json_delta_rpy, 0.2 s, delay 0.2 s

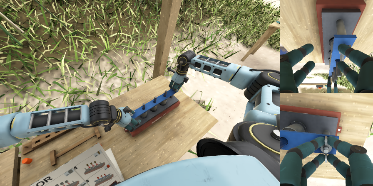R 467 -415 171, 0 0 -100, 34 -94 0, 1, tips 18 -9 132, 19 8 132, -19 8 131, -19 -10 131. L 353 -81 185, 12 -52 -85, 98 22 0, 41, tips 19 27 130, 19 -30 131, -19 -30 131, -19 29 131. Base. Camera 124 -29 675, 59 -23 -77, -36 -93 0

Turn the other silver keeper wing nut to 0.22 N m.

{"right": {"position": {"x": 0.7, "y": -0.1, "z": -0.4}, "rotation": {"roll": -0.1, "pitch": -0.1, "yaw": -0.3}, "grip": 0.00, "thumb": {"thumb_x": 0.0, "thumb_y": 2.8, "thumb_z": -2.8}, "index": {"index_x": 0.0, "index_y": -4.1, "index_z": -5.2}, "middle": {"middle_x": 0.0, "middle_y": -4.2, "middle_z": -4.9}, "ring": {"ring_x": 0.0, "ring_y": 3.4, "ring_z": -4.7}}, "left": {"position": {"x": -2.8, "y": -26.1, "z": -0.1}, "grip": 0.39, "thumb": {"thumb_x": -0.4, "thumb_y": 1.5, "thumb_z": 0.1}}}
